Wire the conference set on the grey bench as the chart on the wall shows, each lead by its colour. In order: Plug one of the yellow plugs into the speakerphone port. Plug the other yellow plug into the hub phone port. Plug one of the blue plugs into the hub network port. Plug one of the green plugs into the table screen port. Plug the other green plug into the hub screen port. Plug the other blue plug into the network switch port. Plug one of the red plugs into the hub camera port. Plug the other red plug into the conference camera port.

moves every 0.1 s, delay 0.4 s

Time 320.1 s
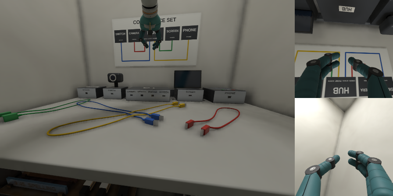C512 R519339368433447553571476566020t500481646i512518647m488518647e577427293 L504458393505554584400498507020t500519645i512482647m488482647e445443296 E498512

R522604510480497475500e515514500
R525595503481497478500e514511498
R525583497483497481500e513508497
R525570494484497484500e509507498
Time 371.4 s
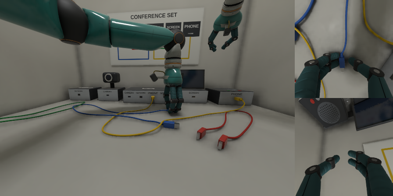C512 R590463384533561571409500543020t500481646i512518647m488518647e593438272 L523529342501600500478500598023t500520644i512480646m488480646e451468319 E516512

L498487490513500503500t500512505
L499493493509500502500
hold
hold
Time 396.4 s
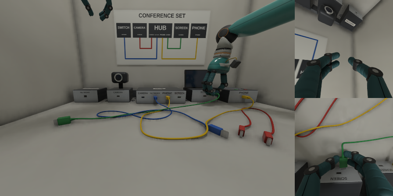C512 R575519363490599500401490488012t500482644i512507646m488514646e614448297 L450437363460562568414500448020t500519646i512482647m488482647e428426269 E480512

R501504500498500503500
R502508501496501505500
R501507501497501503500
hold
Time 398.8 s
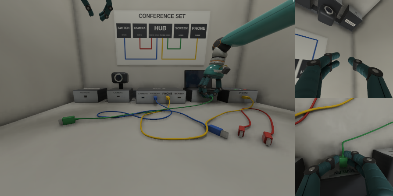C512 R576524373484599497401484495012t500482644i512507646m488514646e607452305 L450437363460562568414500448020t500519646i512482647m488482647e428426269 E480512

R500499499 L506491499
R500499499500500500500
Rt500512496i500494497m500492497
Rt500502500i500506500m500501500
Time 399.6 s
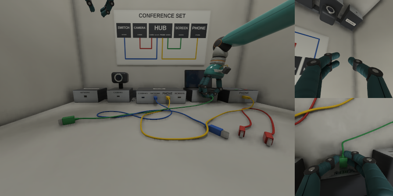C512 R576523372484599498401484496012t500481645i512507646m488514646e607451304 L452434363460562568414500449020t500519646i512482647m488482647e431424269 E480512

Rt500499500
Rt500501500
R500500499
hold
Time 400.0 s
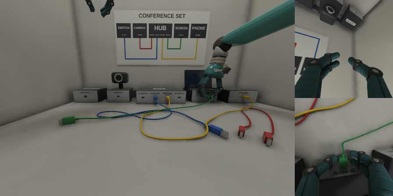C512 R576523372484599498401484495030t500475646i512523647m488523647e608451304 L452434363460562568414500448020t500519646i512482647m488482647e431424269 E480512

R500494498
R500487497
R500479498
R498475498500499500500t500501500
R489483495502493500500t500505498i500497499m500497499
R478494490505486500500t500502500i500498500m500498500
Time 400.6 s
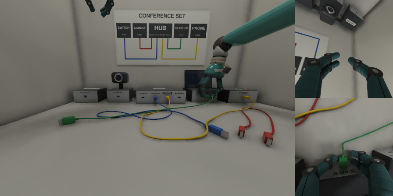C512 R576522372484599498401484496030t500476646i512523646m488523647e608451303 L452434363460562568414500448020t500519646i512482647m488482647e431424269 E480512

R467500485506483500500t500504499i500497499m500497499e502493495
R459500481506482500500t500507498i500494499m500494499
R455499480506482500500t500499500i500500501m500500501
R456499480506483500500 L500499500
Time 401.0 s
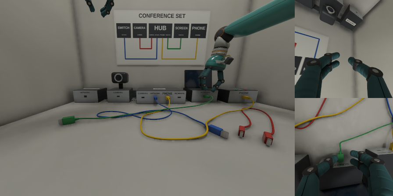C512 R574514370484599498402484491028t500477645i512523646m488523646e609449302 L452434363460562568414500448020t500519646i512482647m488482647e431424269 E480512

R456500480505483499500m500503501
R456500480505483499500i500501500
R456500481506482499500t500499501e486493509
R456500480506482499500
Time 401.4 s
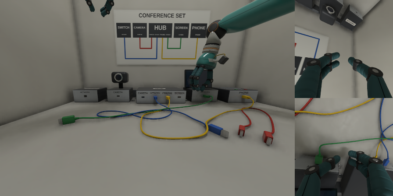C512 R558513363484599503408486464018t500483644i512518646m488518646e609446301 L452434363460562568414500448020t500519646i512482647m488482647e431424269 E480512

R456500480505483499500
R456501480505483498500
R455500481506483498500
R455500480506483499500
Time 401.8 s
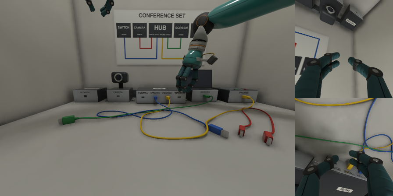C512 R539513355485598508420492441025t500478645i512521647m488521647e605445304 L452434363460562568414500448020t500519646i512482647m488482647e431424269 E480512

R456500480505483498500e470492513
R457500480505482498500
R456500481506482498500
R456500480506483497500
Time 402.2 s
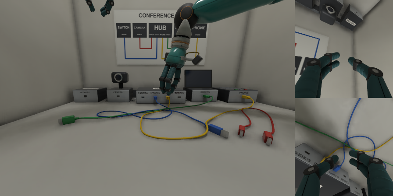C512 R519513346485598512438500422026t500478646i512521647m488521647e595443310 L452434363460562568414500448020t500519646i512482647m488482647e431424269 E480512

R456500480506483497500
R456500481506483497500e457495507
R456501481506483497500e454494504
R456502480505483497500e454497502
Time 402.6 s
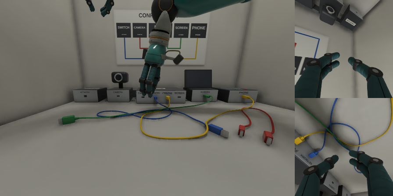C512 R500513338484597516461509408026t500478646i512521647m488521647e581440316 L452434363460562568414500448020t500519646i512482647m488482647e431424269 E480512

R456502480505483496500e453500500
R456502480506483496500e453500497
R456502481506483496500e453501494
R456504481506483496500e454501491
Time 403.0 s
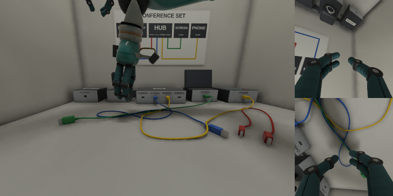C512 R480514329485597521486519403026t500478646i512521647m488521647e562439319 L452434363460562568414500448020t500519646i512482647m488482647e431424269 E480512

R462508483506483496500e459503490
R470510486505484496500
R482516491505485496500
R491516496505487497500
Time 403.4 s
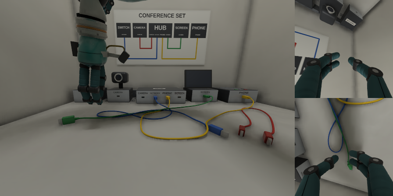C512 R461514321485596525513527405026t500478646i512521647m488521647e541439317 L452434363460562568414500448020t500519646i512482647m488482647e431424269 E480512

R498512499503492498500
hold
hold
hold
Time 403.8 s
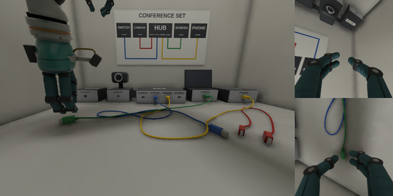C512 R448519315485594529537533413026t500478646i512521647m488521647e526441314 L452434363460562568414500448020t500519646i512482647m488482647e431424269 E480512

R496508503500499500500t500503500i500497500m500496500
R493516505t500506498i500496499m500496499
R495516504500499500500t500503500i500497500m500497500
R498510502t500506498i500496499m500495499
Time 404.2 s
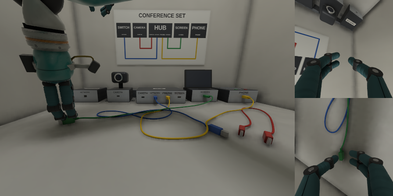C512 R447522315485594531544534417026t500478646i512521647m488521647e525443314 L452434363460562568414500448020t500519646i512482647m488482647e431424269 E480512

R498505503t500499500i500501500m500499500
R497504505t500499501i500500501
R497505506499500500500t500497502i500501501
R497505506m500501500
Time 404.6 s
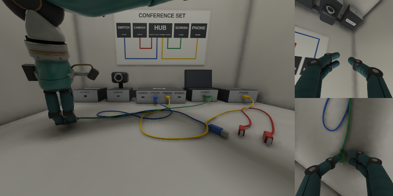C512 R445527316485594530545534417018t500482645i512518646m488518646e523446314 L451434363460562568414500448020t500519646i512482647m488482647e431424269 E480512

R497504506497500499500
R497504506495500497500
R497502507491500494500
R497503506486500492500t500501499
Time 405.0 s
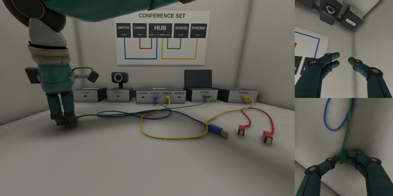C512 R444528318484594531545535418019t500481646i512518647m488516646e522448314 L452434363460562568414500448020t500519646i512482647m488482647e431424269 E480512

R497503505483500491500
R497503504483500492500t500502499
R498503502488500495500
R499503500495500498500e493504497
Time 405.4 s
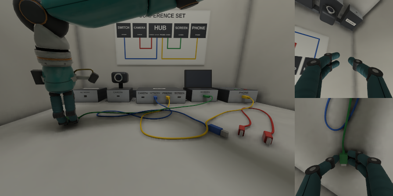C512 R443529321489597523546526415020t500480646i512517647m488517646e521451314 L452434363460562568414500448020t500519646i512482647m488482647e431424269 E480512

R500503500499499499500
R500504499
hold
Rt500499500m500496500
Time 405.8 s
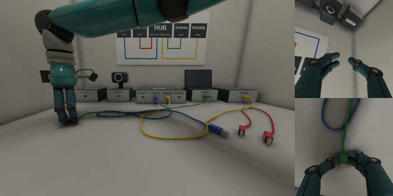C512 R442530322500600501547501412019t500481645i512517647m488517646e515458313 L452434363460562568414500448020t500519646i512482647m488482647e431424269 E480512

hold
Rm500501500
R500503500t500507498i500495498m500496498
Rt500515495i500490497m500491497
Rt500519492i500486495m500487495
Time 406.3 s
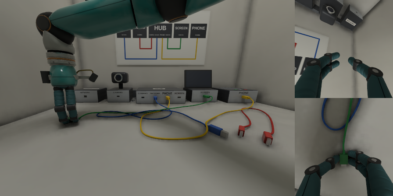C512 R442530322500600500548500412019t500481645i512517647m488516647e514458312 L452434363460562568414500449020t500519646i512482647m488482647e431424269 E480512

Ri500486495m500487495
hold
R500501499i500486495m500487495
R500496499
R500491500
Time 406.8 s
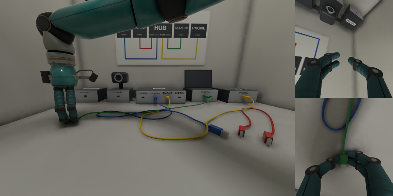C512 R442530322500600500548500412015t500483644i512516646m488515646e515458312 L452434363460562568414500448020t500519646i512482647m488482647e431424269 E480512

R500484501t500511496i500490497m500491497
R500482500
R500488500
hold
R500500500
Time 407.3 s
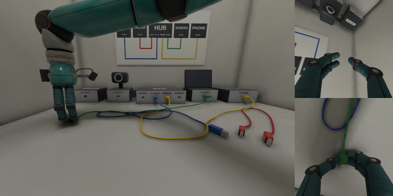C512 R442529322501600500548500412015t500483644i512516646m488515646e515457312 L452434363460562568414500448020t500519646i512482647m488482647e431424269 E480512

hold
R501498500500501500500
R506490502500507500500
R514483505500513500500
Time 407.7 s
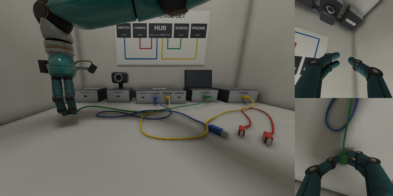C512 R442524322500600500548500412016t500483645i512516646m488515646e515455312 L452434363460562568414500448020t500519646i512482647m488482647e431424269 E480512

R530485510500519500500e531482511
R544491513499524500500e544483515
R550496515499526500500t500513495i500489496m500490497e549488515
R550498516499526500500e549489511
R550500516499525500500t500512496i500490497m500491497
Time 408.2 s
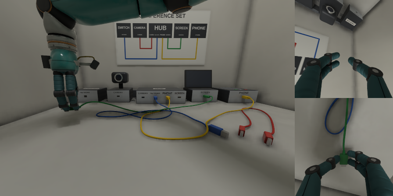C512 R445520323500600500539500408016t500483645i512516646m488515646e518452313 L452434363460562568414500449020t500519646i512482647m488482647e431424269 E480512

R550498516499525500500t500512495i500489496m500490496
R551501515499526500500t500512496i500490497m500491497
R550500516499526500500i500490496e546493498
R550500516499526500500e545493495
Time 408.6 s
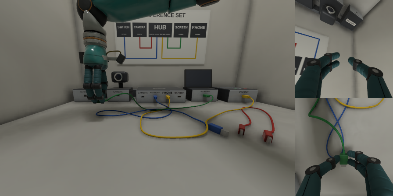C512 R465517329499600499503499400015t500483645i512516646m488515646e538446319 L451434363460562568414500449020t500519646i512482647m488482647e431424269 E480512

R549500516499525500500e543495493
R550501516499525500500
R549501516499525500500
R550501517499526500500
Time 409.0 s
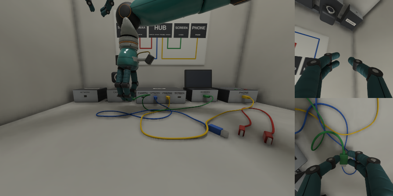C512 R487517336498600499465498406016t500483645i512516646m488515646e560443321 L452434363460562568414500449020t500519646i512482647m488482647e431424269 E480512

R549502517499525499500
R549503518499525499500e532501486
R548504519498526500500e529499485
R541505519498526500500e521502489
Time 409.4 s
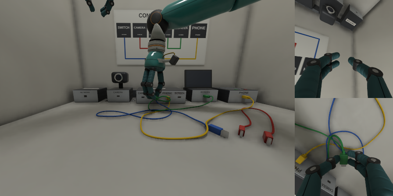C512 R509517343496600499432497427016t500483645i512516646m488515646e579443317 L452434363460562568414500449020t500519646i512482647m488482647e431424269 E480512

R533507519499525500500
R519511518499520500500
R508511517499514500500
R502508511500508499500
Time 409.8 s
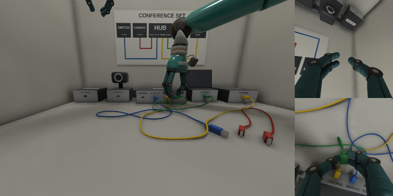C512 R530519351496600498409495458016t500483645i512516646m488515646e593444311 L452434363460562568414500449020t500519646i512482647m488482647e431424269 E480512

hold
hold
hold
R499499504501500499500
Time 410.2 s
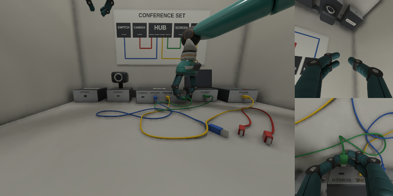C512 R540522358495600498401494487016t500483645i512516646m488515646e596446311 L452433363460562568414500449020t500519646i512482647m488482647e431424269 E480512

R499499509502501498500
R499499512502501498500
R500499511
R500500509
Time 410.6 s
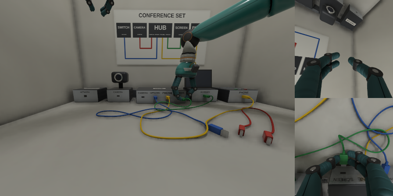C512 R540523359495600498401495490016t500483645i512516646m488515646e595446311 L452433363460562568414500448020t500519646i512482647m488482647e431424269 E480512

R499500506
R499500505
R500500507t500513494m500490496
R500500509t500515494i500488496m500489496
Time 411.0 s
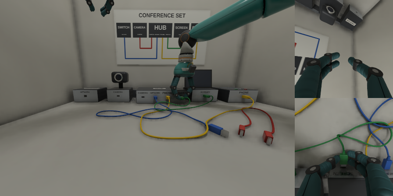C512 R540522364498600501400498491016t500483645i512516646m488515646e593446313 L452434363460562568414500448020t500519646i512482647m488482647e431424269 E480512

R500500511t500517493i500486495m500487495
Rt500517492
R499501508
hold
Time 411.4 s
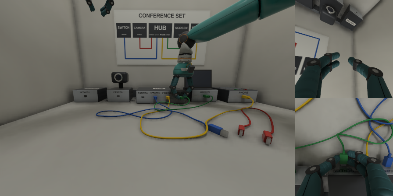C512 R540523366498600500400498490016t500483645i512516646m488515646e591447314 L452433363460561568414500448020t500519646i512482647m488482647e431424269 E480512

hold
R500500503 L503511495498500499500
R500500500 L507522487495500497500
R499500499 L510532480494500497500
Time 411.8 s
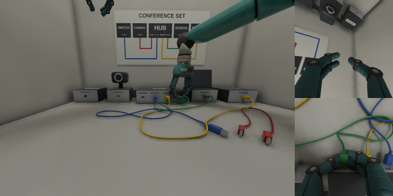C512 R540523367498600500400498490015t500483645i512516646m488515646e590447314 L452433363460561568414500448020t500519646i512482647m488482647e431424269 E480512

R499500499t500513495i500489496m500490496 L514538475494500497500
Rt500504499i500496499m500497499 L514542473494500497500e483510500
Rt500499500i500501500m500501500 L514541473494500496500e486510501
R500500499t500498500i500502500m500502500 L514541473494500496500e488510501
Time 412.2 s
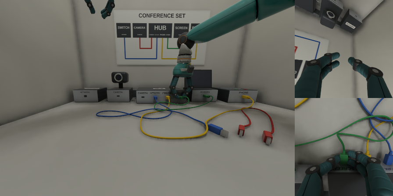C512 R540523367498600500400498490015t500484645i512516646m488515646e591447314 L453438360461564566414500448020t500519646i512482647m488482647e428425269 E480512

R500499498t500498500i500504500m500504500 L515542473494500497500
R500494497t500497500i500505500m500505500 L514542473494500497500
R500487497t500497499i500504500 L514541473494500497500
R501479498m500503500 L514541473494500496500
